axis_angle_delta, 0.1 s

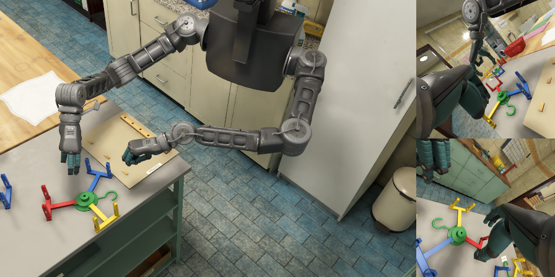R 692 -341 177, 14 -16 -98, 79 62 1, 71, tips 15 4 124, 24 89 125, 7 89 125, -10 40 66. L 602 -181 162, 34 -31 -89, -50 74 -45, 0, tips 21 -44 80, 17 -48 124, 6 -44 75, -10 -40 67. Base. Camera 1269 327 1149, -66 -24 -72, -41 91 8

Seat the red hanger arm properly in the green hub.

right position: -0.3 0.0 0.1; rotation: 0.65 0.75 0.13 0.3; gripper: 7.0; thumb: 0.0 0.0 0.0; index: 0.0 0.0 0.0; middle: 0.0 0.0 0.0; ring: 0.0 0.0 0.0
left position: -0.2 0.2 0.1; rotation: 0.34 0.80 -0.50 0.2; thumb: 0.0 0.0 0.0; index: 0.0 0.0 0.0; middle: 0.0 0.0 0.0; ring: 0.0 0.0 0.0
base: 0.0 0.0 0.0
